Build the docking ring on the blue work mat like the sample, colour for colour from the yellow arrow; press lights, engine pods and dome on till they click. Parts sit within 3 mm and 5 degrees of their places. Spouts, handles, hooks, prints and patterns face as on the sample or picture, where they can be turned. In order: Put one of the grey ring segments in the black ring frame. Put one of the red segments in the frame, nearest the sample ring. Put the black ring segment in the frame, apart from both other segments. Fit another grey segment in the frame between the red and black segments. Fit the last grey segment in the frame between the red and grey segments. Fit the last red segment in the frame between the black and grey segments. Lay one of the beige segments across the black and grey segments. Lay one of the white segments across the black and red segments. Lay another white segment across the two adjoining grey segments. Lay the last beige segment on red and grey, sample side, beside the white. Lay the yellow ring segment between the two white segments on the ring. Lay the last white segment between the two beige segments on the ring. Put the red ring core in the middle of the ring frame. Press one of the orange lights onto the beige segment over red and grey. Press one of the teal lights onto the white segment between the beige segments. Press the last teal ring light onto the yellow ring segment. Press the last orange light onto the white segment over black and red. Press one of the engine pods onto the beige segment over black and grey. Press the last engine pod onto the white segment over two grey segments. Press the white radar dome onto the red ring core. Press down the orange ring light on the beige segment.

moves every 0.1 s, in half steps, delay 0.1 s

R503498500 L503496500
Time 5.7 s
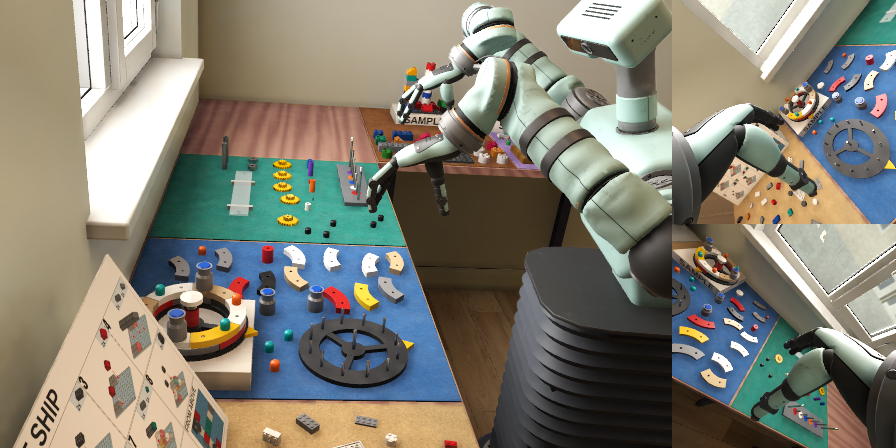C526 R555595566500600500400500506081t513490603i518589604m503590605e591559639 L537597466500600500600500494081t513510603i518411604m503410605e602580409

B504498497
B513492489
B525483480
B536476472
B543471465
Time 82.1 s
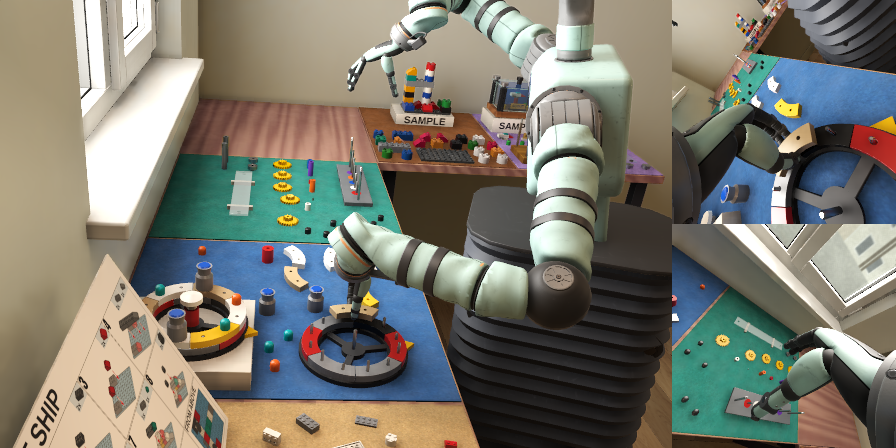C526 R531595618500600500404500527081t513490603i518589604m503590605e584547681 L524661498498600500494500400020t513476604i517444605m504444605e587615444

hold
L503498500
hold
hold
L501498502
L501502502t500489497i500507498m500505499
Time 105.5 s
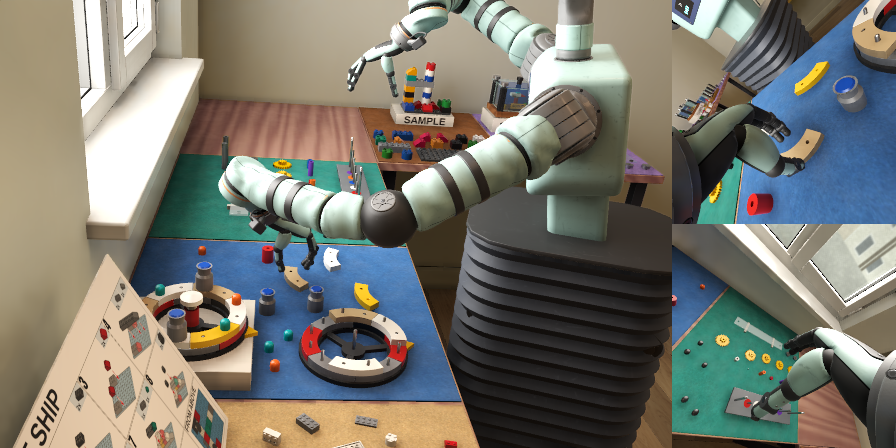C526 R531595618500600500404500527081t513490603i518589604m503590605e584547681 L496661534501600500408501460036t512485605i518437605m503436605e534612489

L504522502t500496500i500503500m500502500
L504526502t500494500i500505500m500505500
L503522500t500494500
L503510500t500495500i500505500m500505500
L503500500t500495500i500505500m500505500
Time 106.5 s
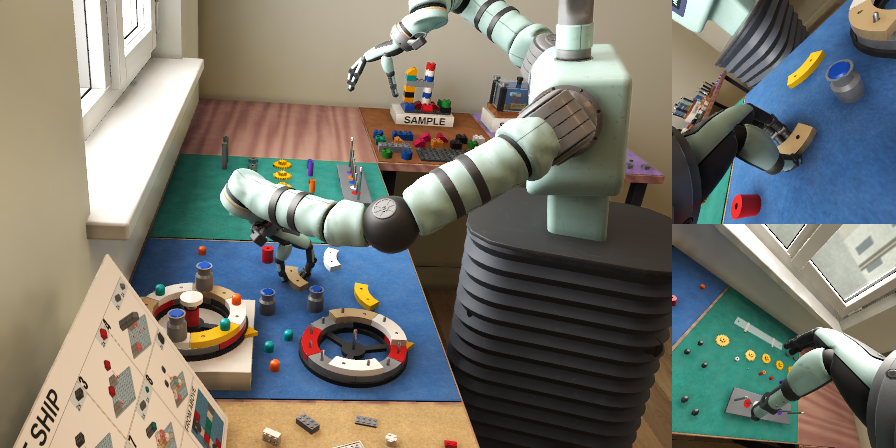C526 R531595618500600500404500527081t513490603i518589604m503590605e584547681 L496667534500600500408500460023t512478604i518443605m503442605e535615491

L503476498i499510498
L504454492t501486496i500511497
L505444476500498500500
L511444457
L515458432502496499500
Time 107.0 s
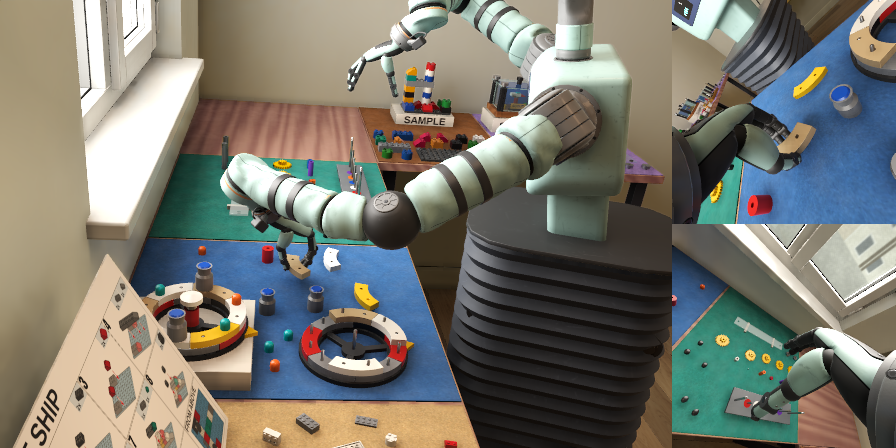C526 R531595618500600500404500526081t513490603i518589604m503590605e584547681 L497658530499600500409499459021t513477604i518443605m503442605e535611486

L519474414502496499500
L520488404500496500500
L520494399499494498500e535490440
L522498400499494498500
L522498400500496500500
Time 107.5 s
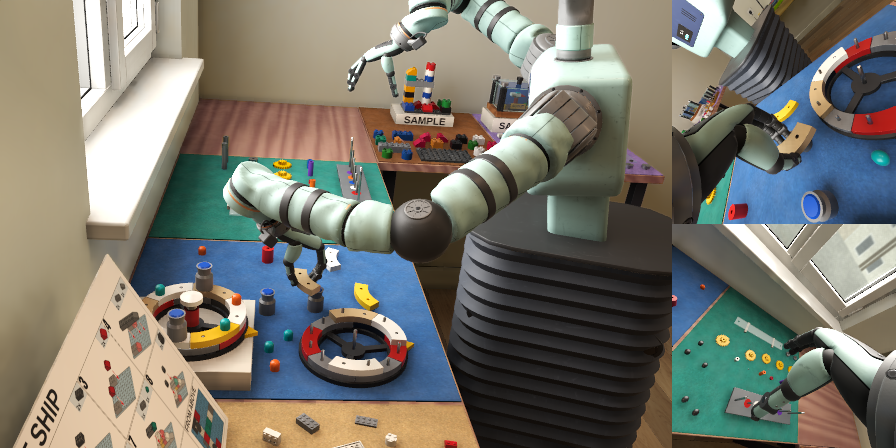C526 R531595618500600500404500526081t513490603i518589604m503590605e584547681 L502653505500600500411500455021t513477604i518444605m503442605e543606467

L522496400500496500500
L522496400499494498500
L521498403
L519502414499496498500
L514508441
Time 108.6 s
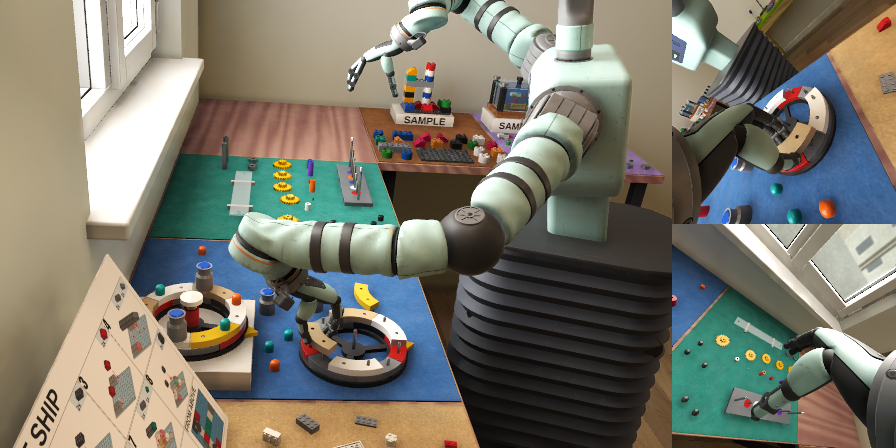C526 R531595618500600500404500527081t513490603i518589604m503590605e584547681 L509656471500600500414500450021t513477604i518444605m503442605e557600451

hold
hold
Lm500506498
hold
L502496503
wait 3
L501498502502498499500
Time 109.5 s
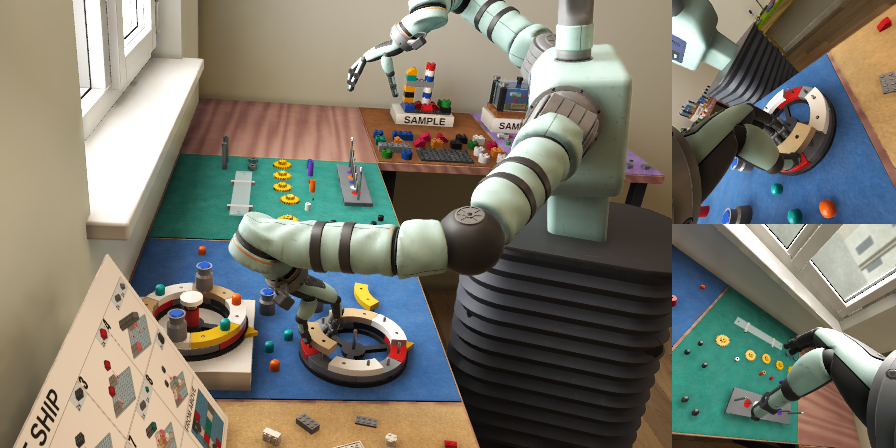C526 R531595618500600500404500527081t513490603i518589604m503590605e584547681 L508656471500600500414500450021t513477604i518444605m503443605e557600451

L500500500503498498500
L502500499
L502500499
L503500500
L504502502
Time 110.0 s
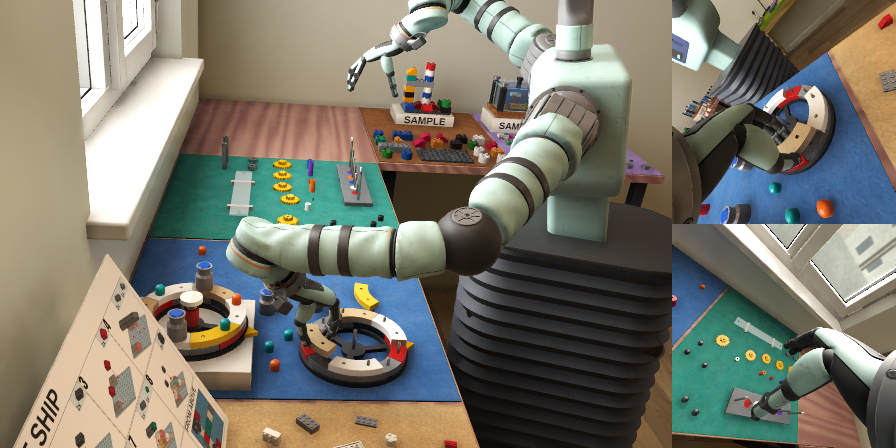C526 R531595618500600500404500527081t513490603i518589604m503590605e584547681 L508657470501600502414502449021t513477604i518444605m503443605e556601451

L502504503
L501504502
hold
hold
hold
L503500500501498502500
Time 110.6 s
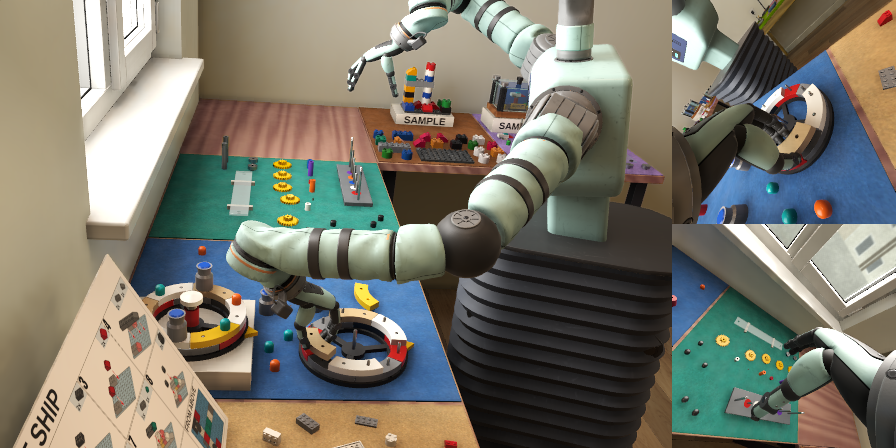C526 R531595618500600500404500527081t513490603i518589604m503590605e584547681 L508659471501600502414502449021t513477604i518444605m503443605e556602452

L503504500
L503506500
L503504500
L503504500e499514508
L503504500
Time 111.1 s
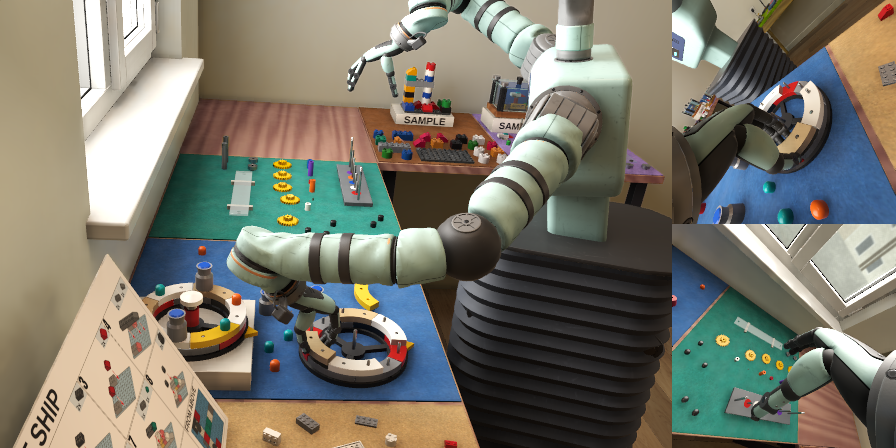C526 R531595618500600500404500527081t513490603i518589604m503590605e584547681 L508661470501600502414502448021t513477604i518444605m503443605e557603452

hold
hold
hold
L502498503502502499500
L502502503502504499500t500489497i500507498m501505498
Lt500496499i500502499m500502499
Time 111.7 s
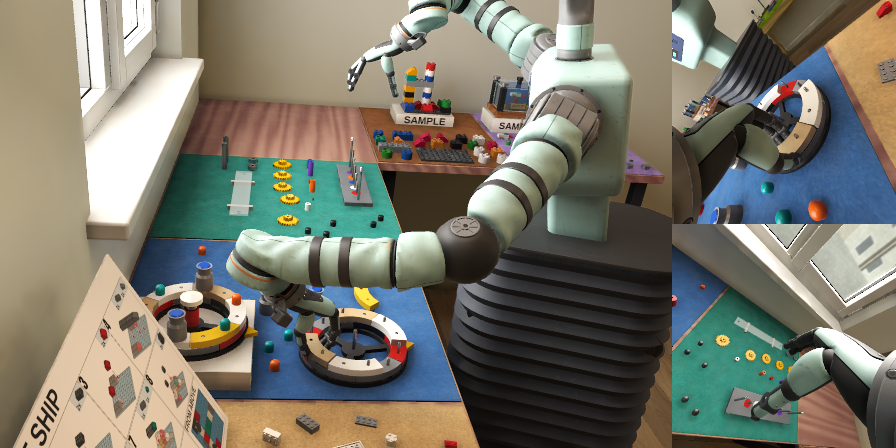C526 R531595618500600500404500527081t513490603i518589604m503590605e584547681 L508662471501600503414503449021t513477604i518444605m503443605e556605453

L501500502t500501500i500499500m500499500
Lt500501500i500499500m499498500
Lt500502500i500498500m500498500
Lt500502500i500498500m500498500
L502492503t500505500i500495500m500496500
L505476506t500505500i500496500
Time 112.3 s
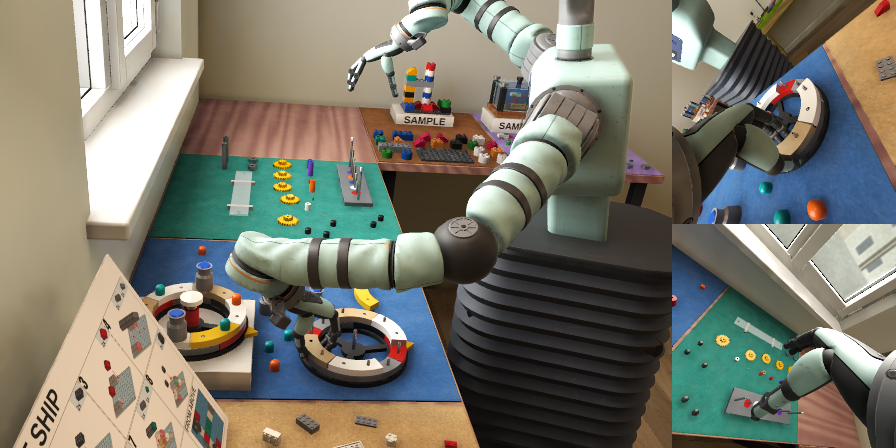C526 R531595618500600500404500527081t513490603i518589604m503590605e584547681 L508663471501600503414503450027t513480604i518441605m503440605e556605454

L508460514500502500500
L519462540498506501500
L532472568498508501500
L539484585500510500500
L540494592500510500500
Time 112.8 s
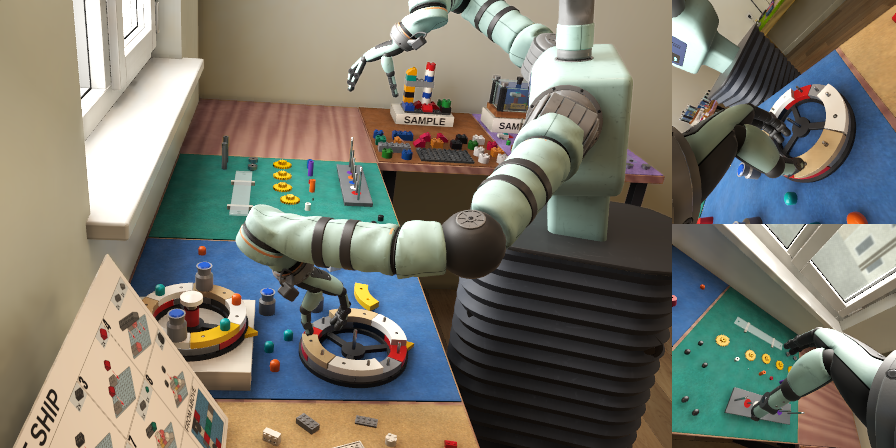C526 R531595618500600500404500527081t513490603i518589604m503590605e584547681 L512656479501600502412501453035t512484604i518437605m503437605e558601451

L541498594500512500500
L541496594500512500500e486528522
L541496594500510500500e483532527
L541498594500510500500e479530532
L540504589502512499500e478532538
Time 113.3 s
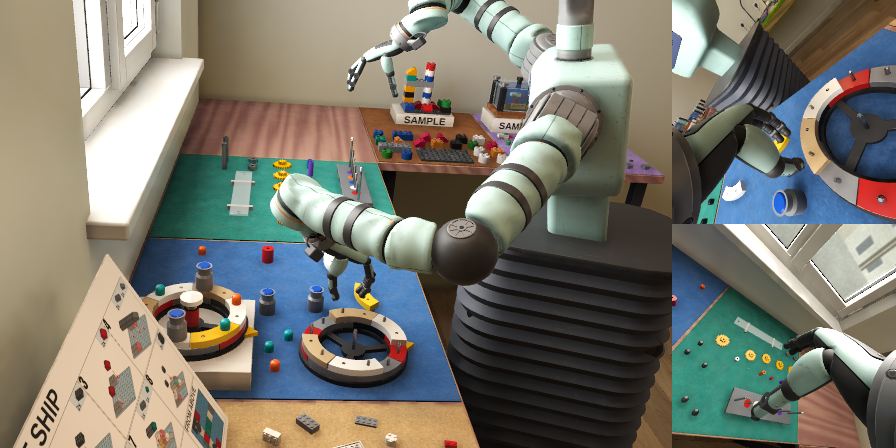C526 R531595618500600500404500527081t513490603i518589604m503590605e584547681 L522655505500600500407500463035t512484604i518437605m503437605e556607454

L535510579502510499500e479534540
L523518552500506500500
L512524526
L505516511
L504506502
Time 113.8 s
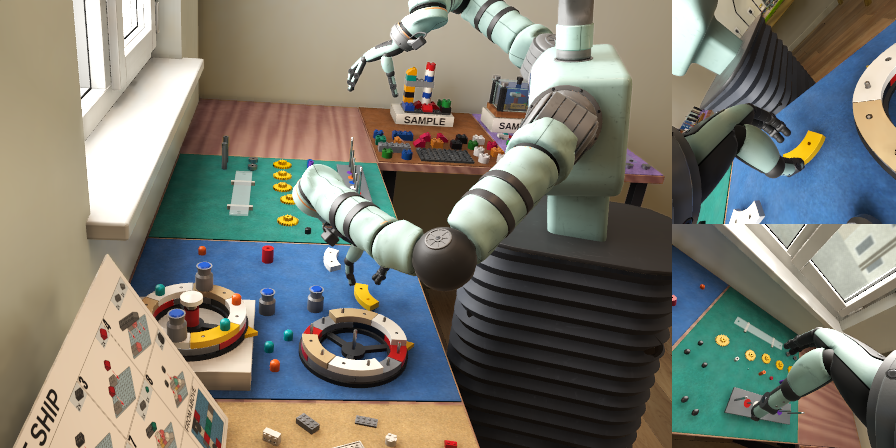C526 R531595618500600500404500527081t513490603i518589604m503590605e584547681 L530660522501600500405500470035t512484604i518437605m503437605e552615462

hold
hold
hold
hold
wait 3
L503512500500502500500
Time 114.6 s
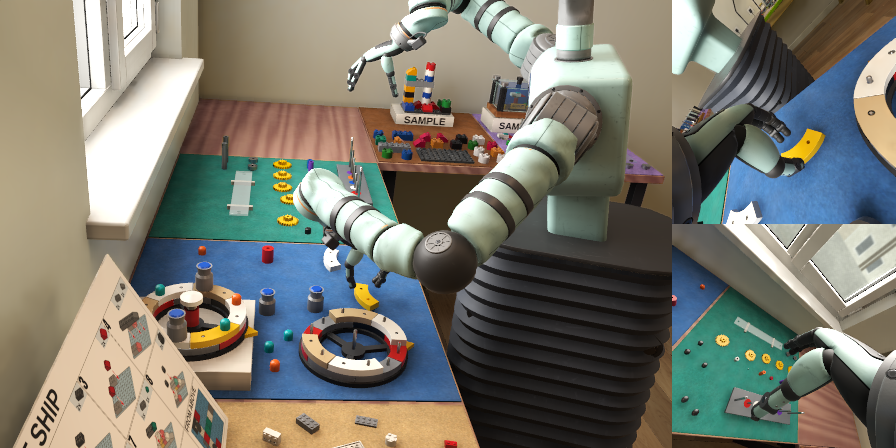C526 R531595618500600500404500527081t513490603i518589604m503590605e584547681 L530661522500600500405500470035t512484604i518437605m503437605e552616463

L503524500t500497500i500502500m500502500
L503526500t500495500i500504500m500505500
L503522500i500504500
L502512499t500496500i500504500m500505500
Lt500497500i500504500m500505500
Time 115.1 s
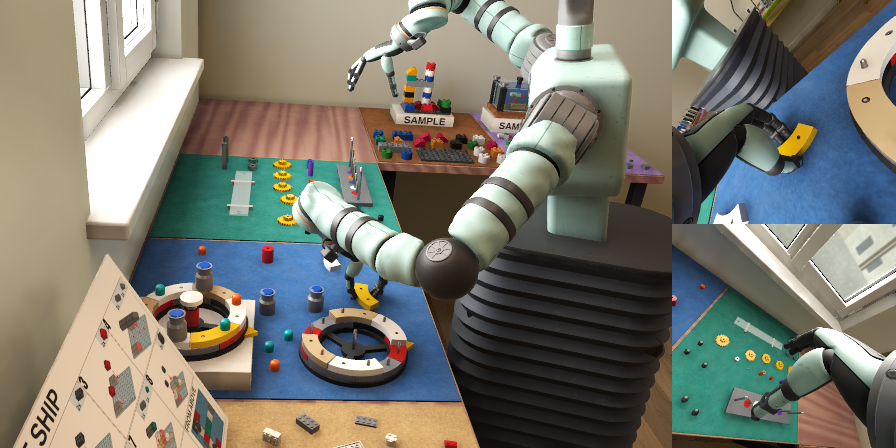C526 R531595618500600500404500527081t513490603i518589604m503590605e584547681 L530667522501600500404501471027t513480604i518441605m503441605e554619464

Lt500497500i500504500m500505500
Lt500501500i500504500m500499500
Lt500495499i500502499m501501499
Lt501488497i499505498m501503498
L503494500t502482495i499508497m500506498
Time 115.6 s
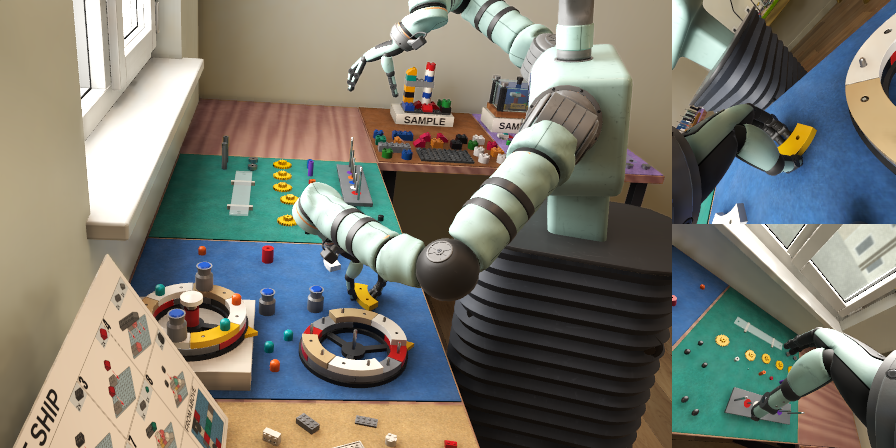C526 R531595618500600500404500527081t513490603i518589604m503590605e584547681 L530667522501600500404501471024t512480604i518444605m504443605e554619464

L503474500t502484496
L502452499501496502500i500509498
L503440493501488502500
L505440484500478500500e506468471
L508458477499470498500t501486496e522480469
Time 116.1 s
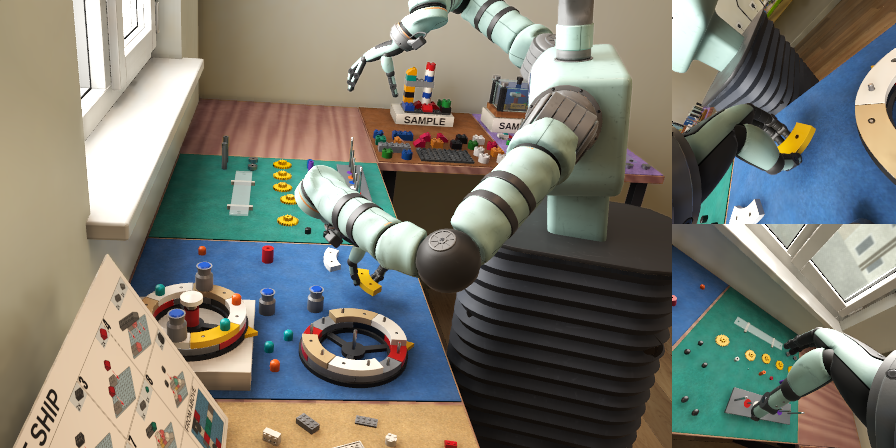C526 R531595618500600500404500526081t513490603i518589604m503590605e584547681 L530657521499600500406500465021t513478604i518444605m503444605e553614461

L507480473500466500500
L507492473500464500500
L507498473500462500500
L507498473500462500500
L507498473500464500500
